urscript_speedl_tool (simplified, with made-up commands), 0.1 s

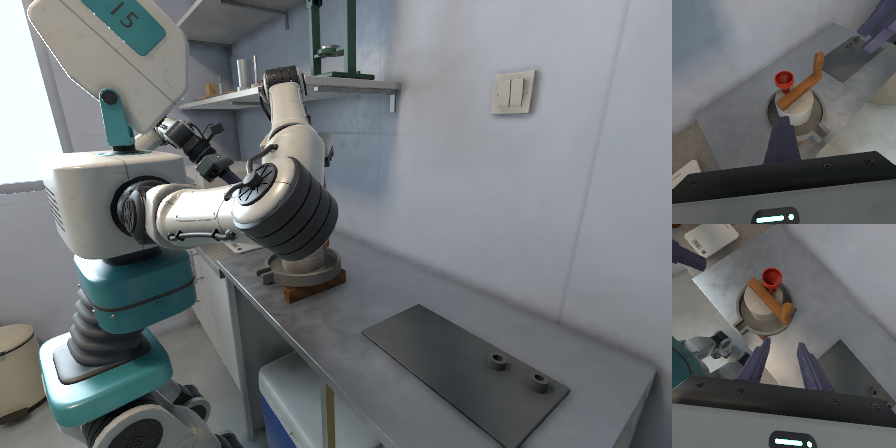R -62 178 691, 9 90 42, 98 1 -21, 50. L -230 207 891, 71 71 2, 2 0 -100, 0. Base. Camera 453, -1 30 95, 100 2 0

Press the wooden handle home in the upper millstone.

right: speedl(in_tool([0.000, 0.000, 0.000, 0.00, 0.00, 0.00]), a=5)
right: rq_move(156)
left: speedl(in_tool([0.000, 0.000, 0.000, 0.00, 0.00, 0.00]), a=5)
left: rq_move(255)
set_base([0.000, 0.000, 0.00])
